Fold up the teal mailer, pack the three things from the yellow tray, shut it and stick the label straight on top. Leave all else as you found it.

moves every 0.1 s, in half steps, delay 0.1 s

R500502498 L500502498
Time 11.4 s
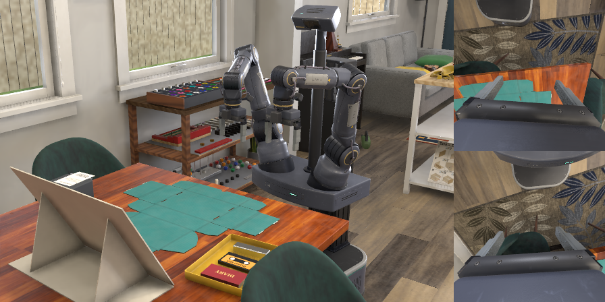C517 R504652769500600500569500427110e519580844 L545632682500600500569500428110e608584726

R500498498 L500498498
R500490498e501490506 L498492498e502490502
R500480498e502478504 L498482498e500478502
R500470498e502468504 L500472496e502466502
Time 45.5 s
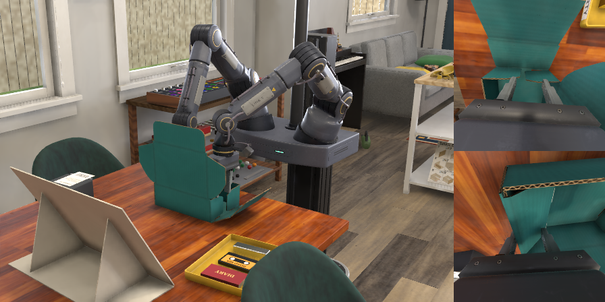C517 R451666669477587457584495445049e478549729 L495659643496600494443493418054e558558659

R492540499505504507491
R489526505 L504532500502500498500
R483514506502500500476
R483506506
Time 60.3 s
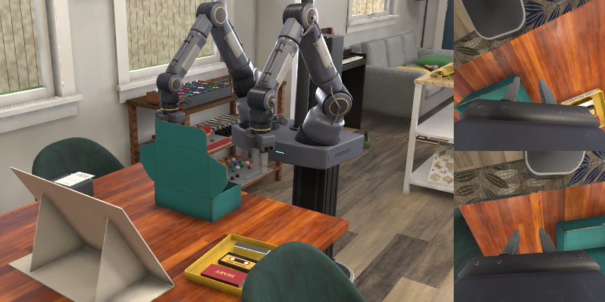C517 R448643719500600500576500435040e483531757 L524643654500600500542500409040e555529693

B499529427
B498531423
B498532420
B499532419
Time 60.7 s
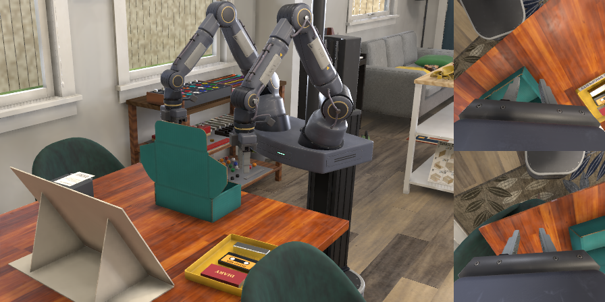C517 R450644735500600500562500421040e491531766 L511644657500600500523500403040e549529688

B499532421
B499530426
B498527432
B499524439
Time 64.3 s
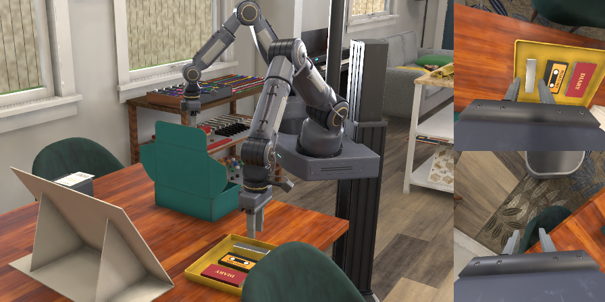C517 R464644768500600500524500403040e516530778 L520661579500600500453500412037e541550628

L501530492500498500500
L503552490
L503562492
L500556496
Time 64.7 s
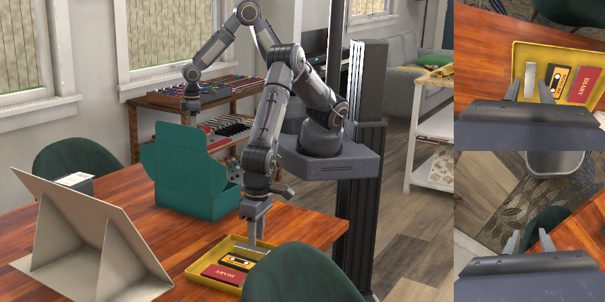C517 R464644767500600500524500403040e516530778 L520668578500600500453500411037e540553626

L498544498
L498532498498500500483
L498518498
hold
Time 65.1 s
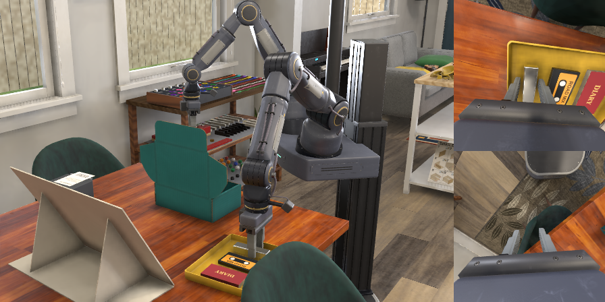C517 R464644767500600500524500403040e516530778 L520676578500600500453500412037e538559623

hold
hold
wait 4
L500504496
L501502494
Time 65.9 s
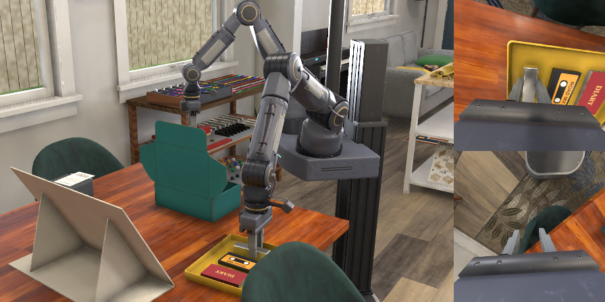C517 R464644767500600500524500403040e516530778 L520676578500600499453500411026e538559623

hold
hold
hold
L499454506
L500406520502496500500
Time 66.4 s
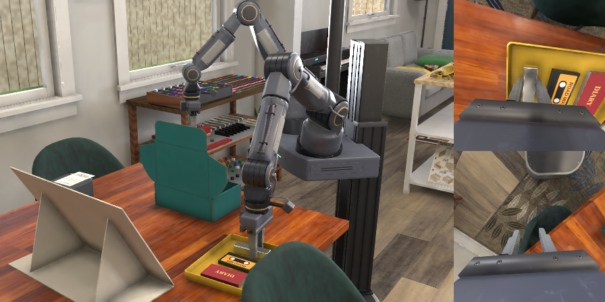C517 R464644767500600500524500403040e516530778 L520676578500600499453500411026e538559623

L506400555500478500500
L514434592502460500500
L515458614502450500500e522416587
L516470623502446500500
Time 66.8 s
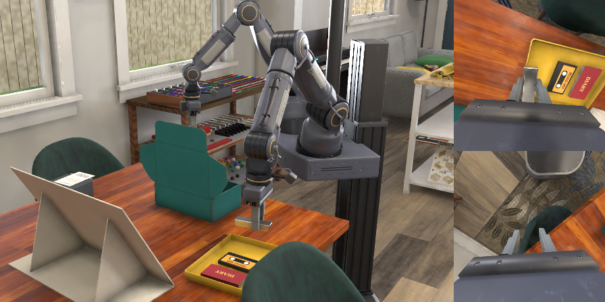C517 R464644768500600500524500403040e516530778 L522658589500600499467499406026e543542634

L512476628502446498500
L506476627502446498500
L486480621502442498500
L462484618500436500500
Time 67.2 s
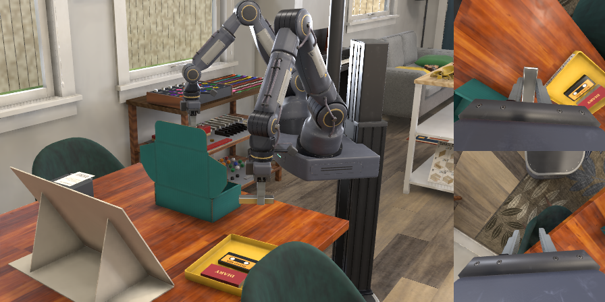C517 R464644768500600500524500403040e516530778 L525651615500600500505500400026e547530651

L436490603500434500500e476482602
L413496595502432500500
L396500581502432500500
L393506572502434500500
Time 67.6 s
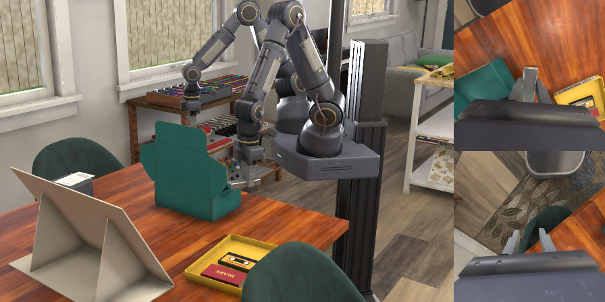C517 R464644768500600500524500403040e516530778 L513648638500600500549500413026e541526670

L403528559500444500500
L422548545500458500500
L453542525502474500500
L481518506
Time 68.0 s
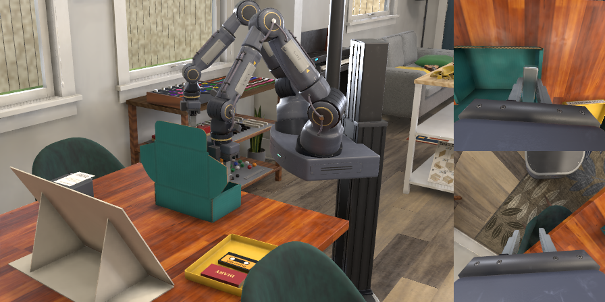C517 R464644767500600500524500403040e516530778 L494652652501600499580499440026e527535685

hold
hold
L499538494
L497572492
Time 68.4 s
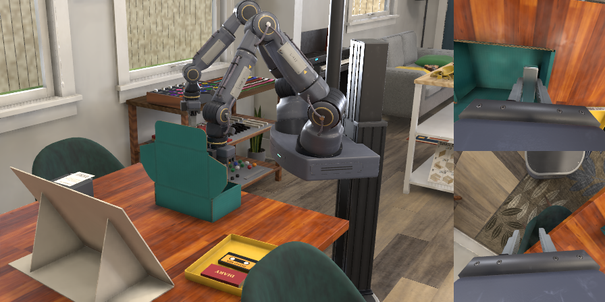C517 R464643767500600500524500403040e516530778 L492654653500600500582500443026e525536686

L497586492
L496582496
L498564498
L500546498
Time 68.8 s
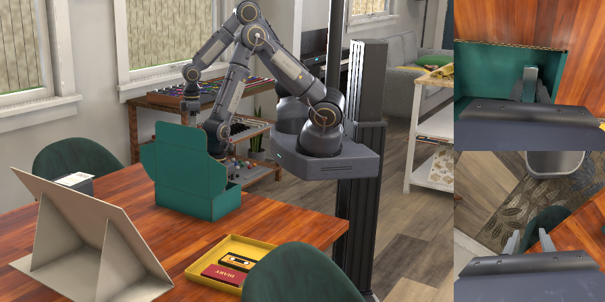C517 R464644767500600500524500403040e516530778 L491669652500600500582500443026e517545680

L498526498500500502500
L498516498500500502510
L498510498500500500508
hold
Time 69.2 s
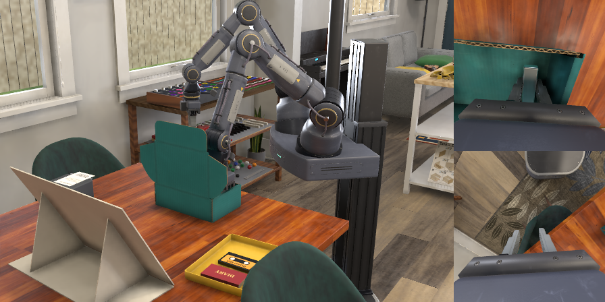C517 R464644767500600500524500403040e516530778 L491676652499600500582501443026e514549678

hold
hold
hold
hold
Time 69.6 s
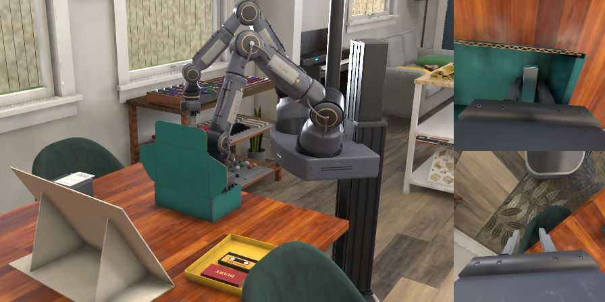C517 R464644767500600500524500403040e516530778 L491676652500600500582500443034e513549678

hold
L498450500e534458540
L496396502
L495370506
L504382498500504500532
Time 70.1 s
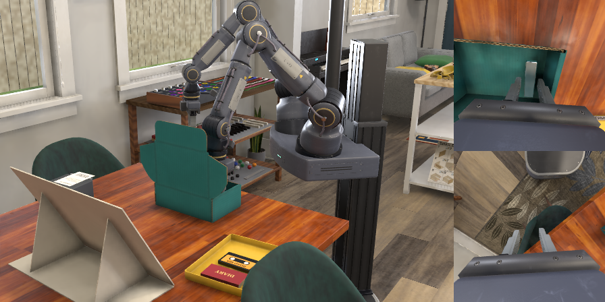C517 R464644768500600500524500403040e516530778 L491662653499600500582500443034e519543683

L539420474500526498500
L579462447500550498500
R498502496 L603490427500562498500
L606500421500566500500
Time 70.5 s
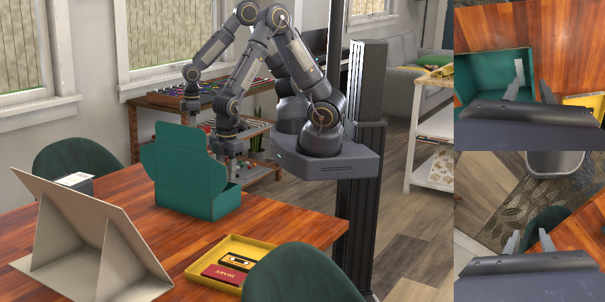C517 R464644767500600500524500403040e516530778 L502647646499600500566500425048e534530681

L594506414500568498500e569474427
L580510402500570498500e556488430
L557514386498566498500e538502428
L532516375498560500500e518514430
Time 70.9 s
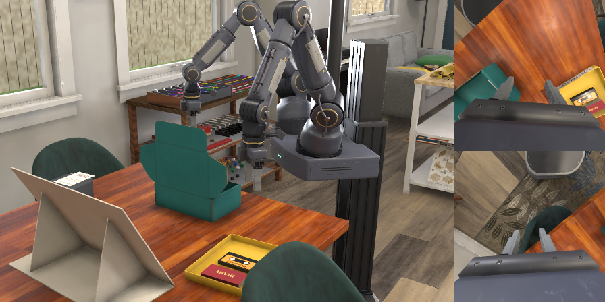C517 R464644767500600500524500403040e516530778 L521647628500600501523501403066e547526663

L505518370500554500500e498528433
L487522368500550500500
L475522366498548500500
L473522368498548500500
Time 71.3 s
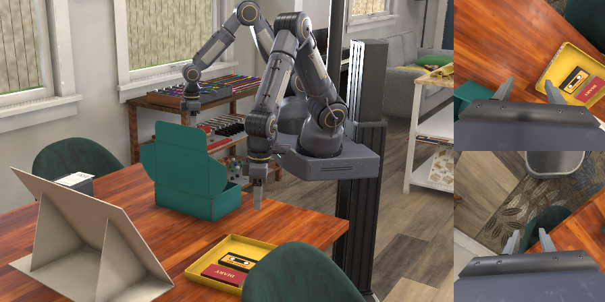C517 R464644767500600500524500403040e516530778 L522650601500600501485501401066e546533646

L471522368498548500500
L470526372500544500500
L463542381500534500500
L459556397498524500500
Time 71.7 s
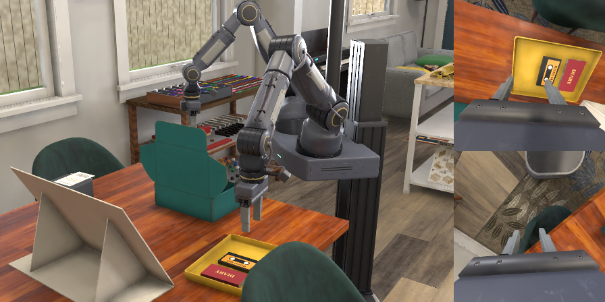C517 R464644767500600500524500403040e516530778 L516655575500600501454501411066e541548630

L469544436498512502500
hold
hold
L496502498500500500500
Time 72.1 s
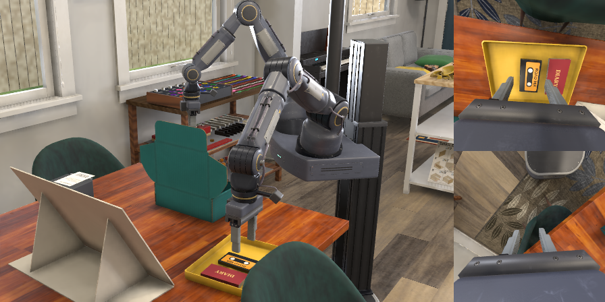C517 R464643767500600500524500403040e516530778 L512661564500600500447500415066e538562621

hold
hold
L498504498
hold
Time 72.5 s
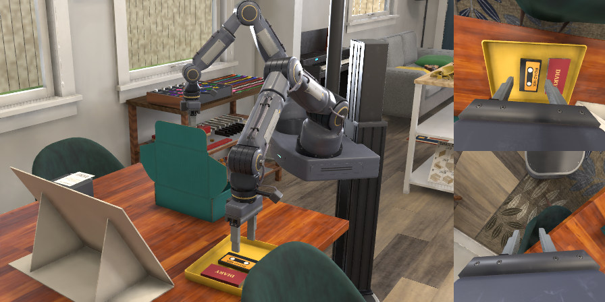C517 R464644767500600500524500403040e516530778 L512661564500600500447500415066e538562621

L498516498
L496542496
L497560494500498500500e488518499
L496562496
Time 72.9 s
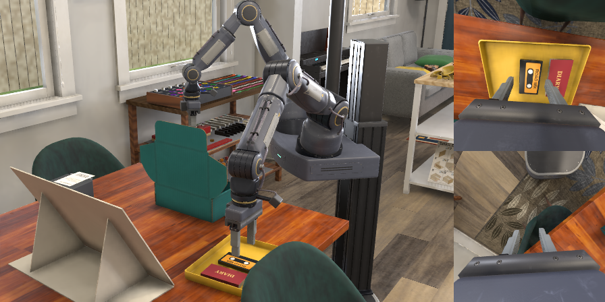C517 R464644767500600500524500403040e516530778 L511666564500600500447500415066e537564621

L498550496
L498538498
L498526496500500500483
hold
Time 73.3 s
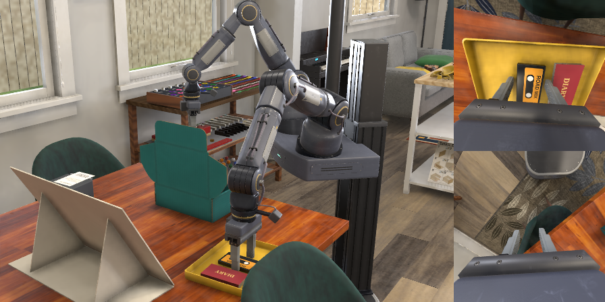C517 R464644767500600500524500403040e516530778 L511675564500600500448500415066e535570619

hold
hold
L498504498
hold
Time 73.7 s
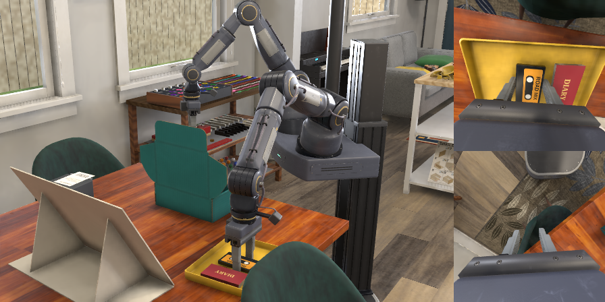C517 R464644767500600500524500403040e516530778 L511676564500600500448500415055e535571619

L498504498
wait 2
L500452504
L504406519500498498500
L512402556498482500500
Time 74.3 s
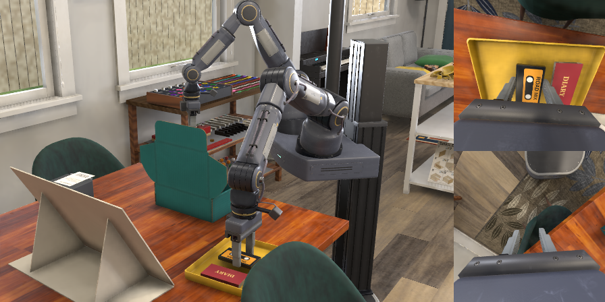C517 R464644767500600500524500403040e516530778 L511669565499600500448500415055e535568620

L522436593500466500500
L527464614502458498500
L531478620502458498500e521410583
L530482624502458498500e524416585
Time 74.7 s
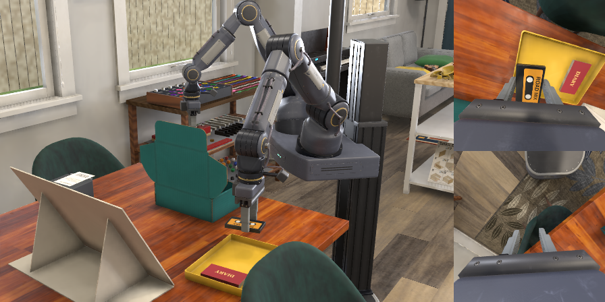C517 R464644767500600500524500403040e516530778 L516656585500600499469499405055e539547632

L530482624502458500500e533424582
L526482624502456500500
L518482627502454498500
L496484622502452498500
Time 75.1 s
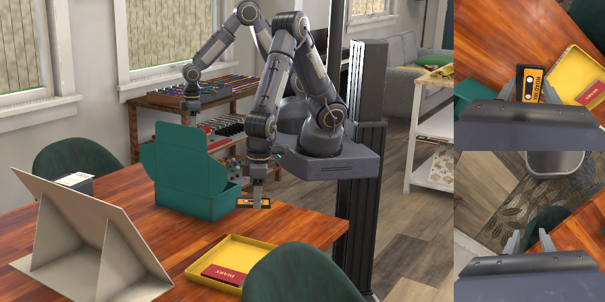C517 R464644767500600500524500403040e516530778 L523651611499600499500499400055e544533648

L472488624502448498500
L443494608500446498500
L418498597500444500500e464496601
L400500583500446500500e452510599
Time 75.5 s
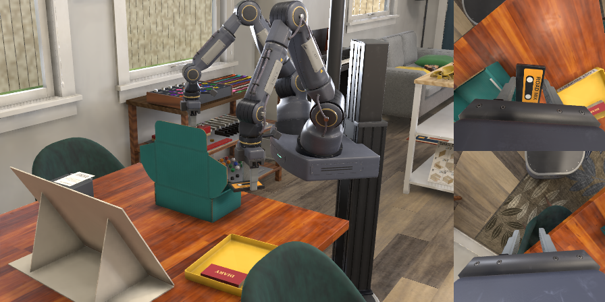C517 R464644767500600500524500403040e516530778 L515648636501600500537499407055e544526665

L391502576502448500500e451520595
L387504572502450500500e451528591
L392508566500452502500
L403528559500458502500
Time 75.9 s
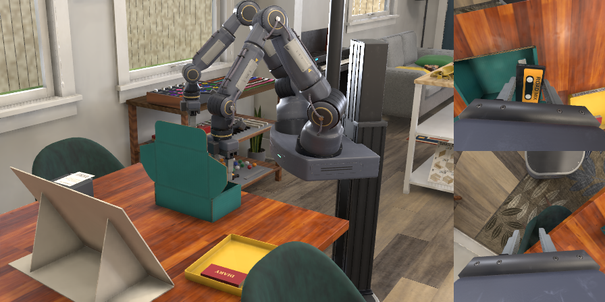C517 R464644767500600500524500403040e516530778 L493648652501600500568499427055e532532683

L420548547502466502500
L453542525502478500500
L481520508
hold
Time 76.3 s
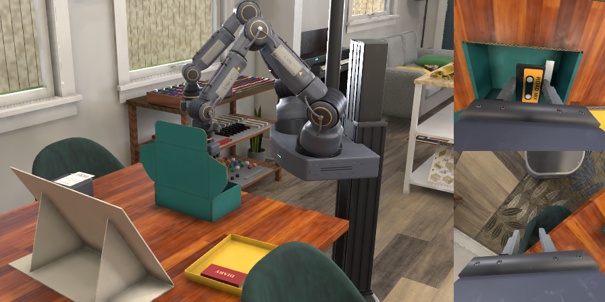C517 R464644767500600500524500403040e516530778 L479654661501600500582499443055e521541693

hold
L499538492
L497572490500502500500
L497586492
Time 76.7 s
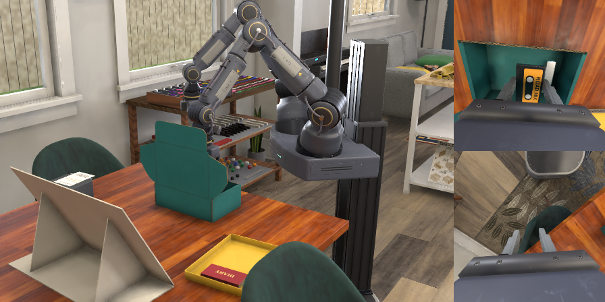C517 R464643767500600500524500403040e516530778 L480659661501600500582500443055e520543693

L498582496
L498564498
L498544498e487518507
L498526498e495508511
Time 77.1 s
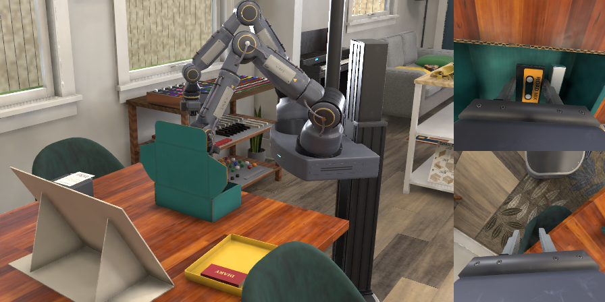C517 R464644767500600500524500403040e516530778 L479673660500600500582500442055e512552689

L498516498500500500510
L498510498500500500508
hold
hold
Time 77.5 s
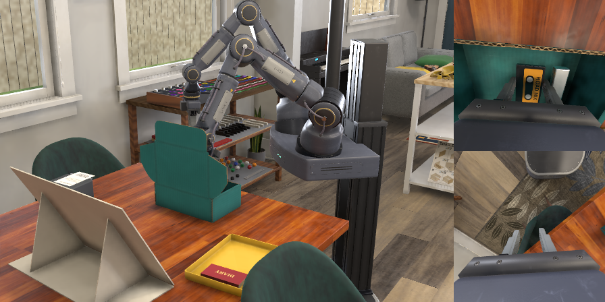C517 R464644767500600500524500403040e516530778 L479676660500600500582500442060e510554689

hold
hold
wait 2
L498450498
L500396498
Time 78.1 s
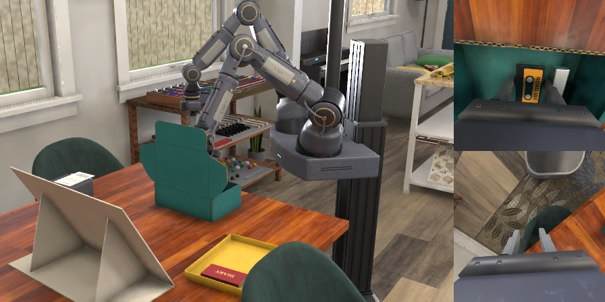C517 R464644767500600500524500403040e516530778 L479676660500600500582500442063e510554689

L504368498
L517382490500502500503e577424527
L550416465500520500500
L585462441500540498500
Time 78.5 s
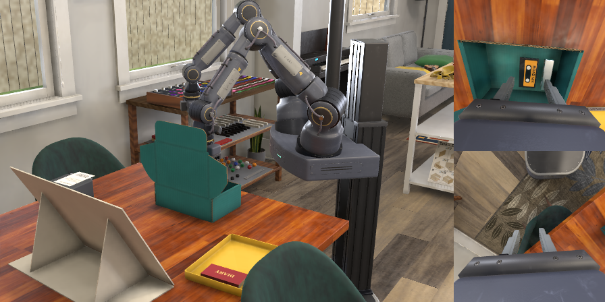C517 R464644767500600500524500403040e516530778 L481652660499600500581500442063e523539692

L605492423500550498500
L605500423500550498500
L605504423500548498500
L604504419500550500500
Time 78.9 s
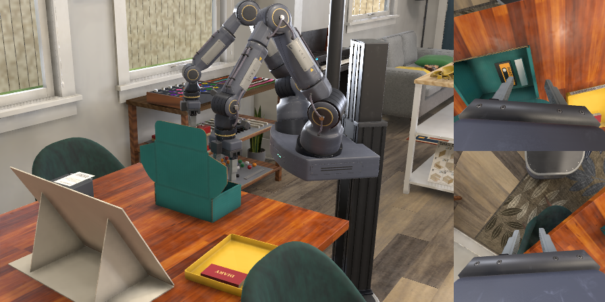C517 R464643767500600500524500403040e516530778 L501646646500600500559500419066e536529679

L589506406500552500500
L573510392500554498500e546494431
L542514376498550498500e519510436
L515516371498544498500e499522437
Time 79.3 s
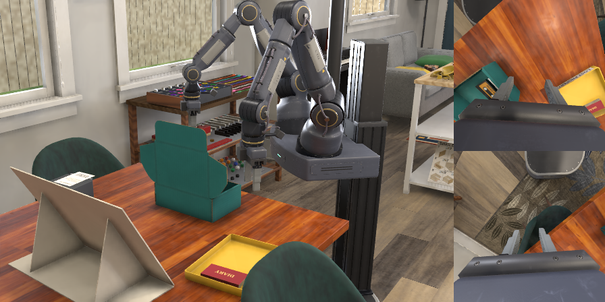C517 R464643767500600500524500403040e516530778 L520647627499600501526501403066e547526661

L489516368500540500500e485534438
L473518370500536500500
L465518369498536500500
L462518373498534500500
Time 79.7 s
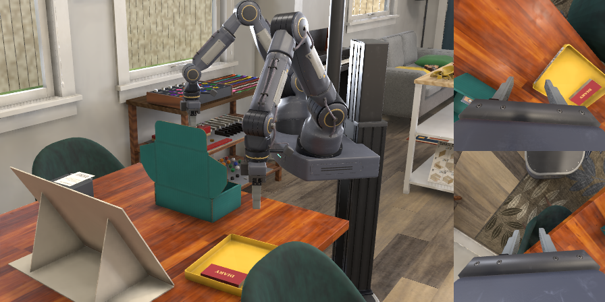C517 R464644767500600500524500403040e516530778 L520649601500600501496501400066e542535646

L460518371500534500500
L462518371500534500500
L461518369498536502500
L462520375498534502500
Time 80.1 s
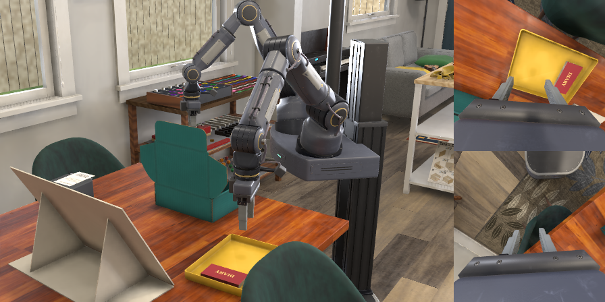C517 R464644767500600500524500403040e516530778 L513652574501600501471501404066e537551630

L462530393498524500500
L462542413500516500500
L462544431500510502500
L475530457
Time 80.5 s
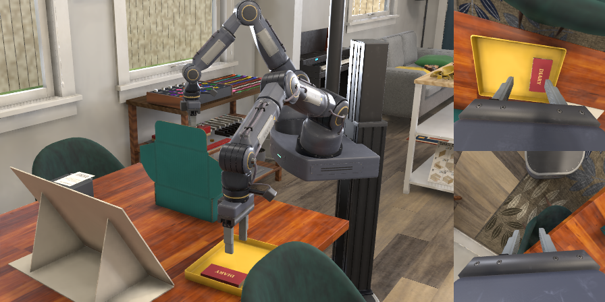C517 R464644767500600500524500403040e516530778 L506658552501600501454501411066e536574617

hold
L493500493
L495502493498500500500
L495510493
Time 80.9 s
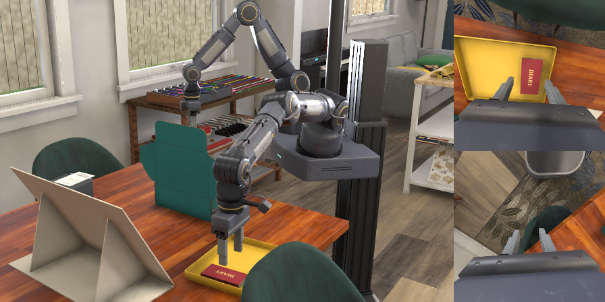C517 R464644767500600500524500403040e516530778 L503661548500600500452500412066e536584613

L495532491
L493554491
L493562491
L495558491
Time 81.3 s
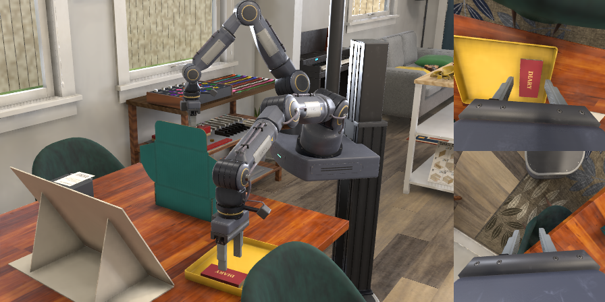C517 R464644767500600500524500403040e516530778 L503666547500600500452500412066e536588613

L497544494
L497532494500500500482
hold
hold
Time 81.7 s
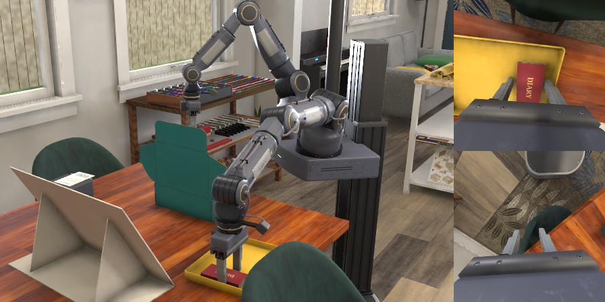C517 R464643767500600500524500403040e516530778 L503675547500600500452500412066e536595612

hold
hold
hold
hold
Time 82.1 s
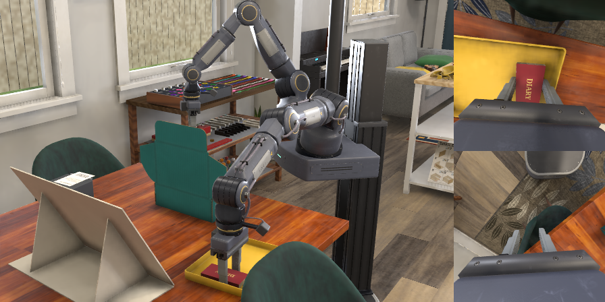C517 R464644767500600500524500403040e516530778 L503675547500600500452500412054e536595612

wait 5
L495506493
hold
hold
L497498494
L498456500
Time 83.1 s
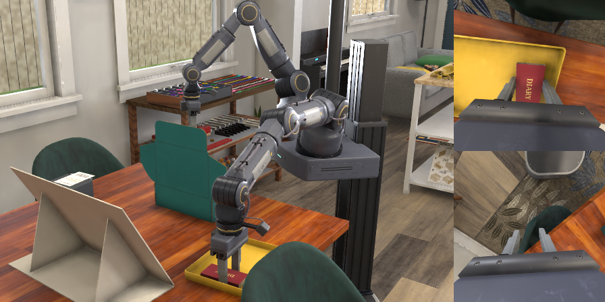C517 R464644767500600500524500403040e516530778 L503675547500600500452500412054e536595612

L501414510500498500500e491386525
L508414537500490500500e489356543
L519448565502480500500e492358555
L525470583502476498500e501366563
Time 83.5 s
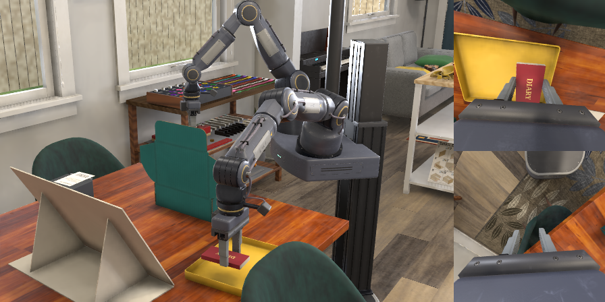C517 R464643767500600500524500403040e516530778 L503662551500600499455499411054e534579616

L533480600502472498500e508372571
L535486615502470498500
L539488619502470498500
L538488621502470498500
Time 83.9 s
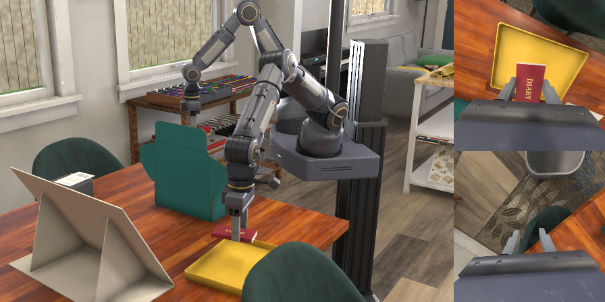C517 R464644767500600500524500403040e516530778 L510656571499600499473499404054e535555629

L538488621502468498500
L536488621502468498500
L536488621502468498500e537428579
L531488620502468498500e535436579
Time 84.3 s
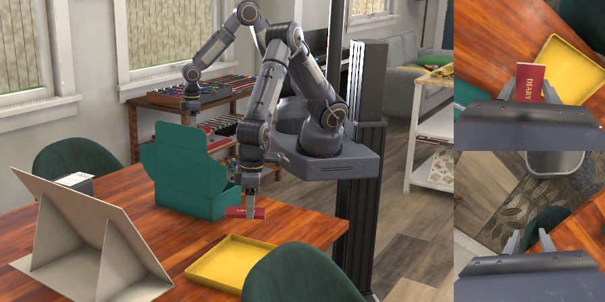C517 R464644767500600500524500403040e516530778 L518652597500600499495499400054e540538643

L516490623502466498500e533444580
L494492622502464498500e525456583
L466494617502462498500e506470587
L440496604502460500500e486482589
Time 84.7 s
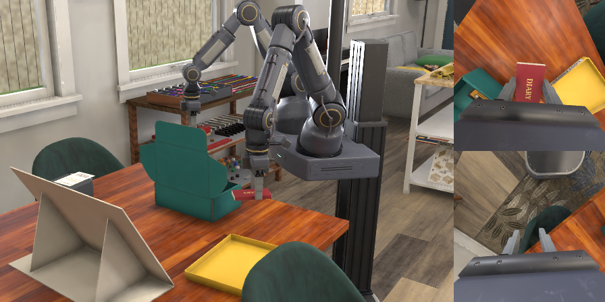C517 R464644767500600500524500403040e516530778 L521649623500600500519500402054e545528658

L417500589502460500500e468498587
L403502577500462500500
L393502572500464500500
L394504568502466500500
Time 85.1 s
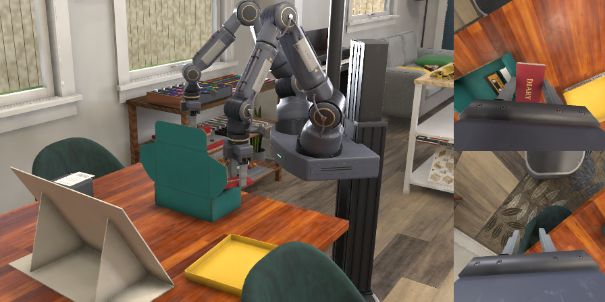C517 R464644767500600500524500403040e516530778 L506648643500600500547500412054e537529675

L392504568502466502500
L391504570500466502500
L391502570500464500500
L400512565502466500500
